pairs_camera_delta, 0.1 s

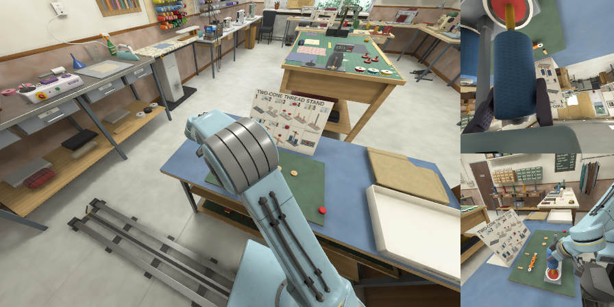R -38 -52 710, 38 18 91, -78 -46 42, 55. Base. Head 23 48. Camera 675, 0 -67 -74

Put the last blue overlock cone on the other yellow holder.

position x=-2 y=+6 z=-2 rotation rx=-0.1 ry=+0.0 rz=-0.1 grip=-6 | base forward=+0 left=+0 turn_left=+0.0
